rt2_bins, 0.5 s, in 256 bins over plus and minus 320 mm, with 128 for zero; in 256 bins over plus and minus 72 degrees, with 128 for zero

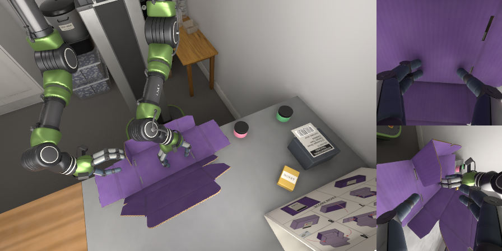R 459 -181 98, 5 88 -47, -5 47 88, 78, tips 0 -48 146, 12 47 147, -12 47 147. L 497 23 20, 13 -2 -99, -2 100 -2, 67, tips 0 44 145, 12 -42 146, -12 -40 146. Base. Camera 847 -5 753, -54 15 -83, 38 92 -8

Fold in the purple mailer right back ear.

0 170 125 113 123 113 139 95 128 128 128 128 128 128 128 128 128 128 128 128 128 128 128 149 128 128 128 128 128 128 128 128 128 128 128 128
